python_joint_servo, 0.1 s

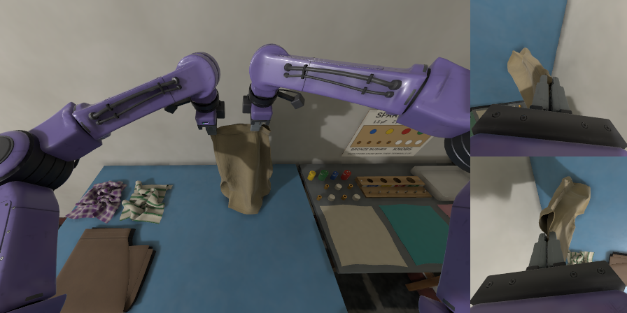R joints 133 21 64 84 -41 -87 -9, 580 -63 1246, 37 3 -93, -93 0 -37, 6. L joints 109 27 94 87 -56 -112 7, 579 73 1232, 38 0 -93, 93 0 38, 9. Torso joints 837. Base. Head 0 45. Camera 133 0 1556, 71 0 -71, 0 -100 0
right.servo_j([2.327, 0.362, 1.110, 1.475, -0.717, -1.520, -0.151])
right.gripper.move(0.006)
left.servo_j([1.905, 0.463, 1.634, 1.518, -0.979, -1.961, 0.121])
left.gripper.move(0.009)
torso.move(0.837)
base.move(0.000, 0.000, 0.000)
head.move(0.000, 0.784)

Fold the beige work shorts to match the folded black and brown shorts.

right.servo_j([2.355, 0.396, 1.095, 1.582, -0.701, -1.506, -0.104])
right.gripper.move(0.004)
left.servo_j([1.915, 0.507, 1.608, 1.622, -0.936, -1.957, 0.182])
left.gripper.move(0.005)
